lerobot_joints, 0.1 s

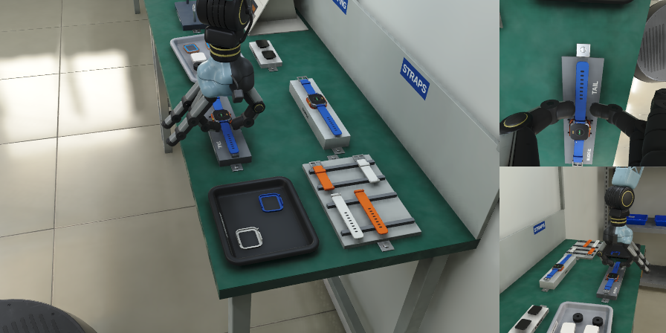R joints 21 52 21 112 -44 25 -127, 658 -36 41, 0 0 -100, -94 33 0, 22, tips 0 -24 158, 30 121 161, 0 21 160, -30 122 159. Torso joints 608. Camera 183 -830 712, 43 63 -64, 84 -55 2
{"j1.pos": 20.8, "j2.pos": 52.0, "j3.pos": 21.5, "j4.pos": 111.6, "j5.pos": -43.9, "j6.pos": 24.5, "j7.pos": -126.9, "grip.pos": 14, "thumb_x.pos": 0.0, "thumb_y.pos": -23.9, "thumb_z.pos": 157.8, "index_x.pos": 30.3, "index_y.pos": 120.6, "index_z.pos": 160.6, "middle_x.pos": 0.0, "middle_y.pos": 21.4, "middle_z.pos": 160.1, "ring_x.pos": -30.3, "ring_y.pos": 122.4, "ring_z.pos": 159.1, "t1.pos": 607.9}

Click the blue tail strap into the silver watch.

{"j1.pos": 18.8, "j2.pos": 52.0, "j3.pos": 22.1, "j4.pos": 110.6, "j5.pos": -43.1, "j6.pos": 25.8, "j7.pos": -125.6, "grip.pos": 15, "thumb_x.pos": 0.0, "thumb_y.pos": -23.7, "thumb_z.pos": 157.9, "index_x.pos": 30.3, "index_y.pos": 123.8, "index_z.pos": 157.5, "middle_x.pos": 0.0, "middle_y.pos": 21.2, "middle_z.pos": 160.0, "ring_x.pos": -30.3, "ring_y.pos": 124.1, "ring_z.pos": 157.1, "t1.pos": 607.8}
